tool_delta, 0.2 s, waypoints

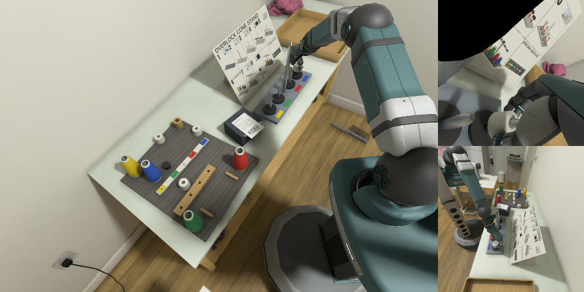R 287 758 921, 22 97 7, -32 0 95, 33, tips 15 22 124, 21 69 125, 4 69 125. Base. Camera 1636, -10 83 54, 99 11 0

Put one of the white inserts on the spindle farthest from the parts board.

R507500529500500500485t501503499i500498499m500498499 B500500500
